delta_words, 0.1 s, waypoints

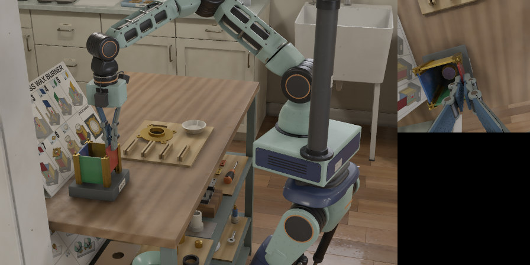R -255 731 1519, 0 100 0, 97 0 -24, 3. Base. Camera 882, -1 42 91, 100 1 0

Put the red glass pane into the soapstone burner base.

R down 25 tipaway 0 close 3 B500500500
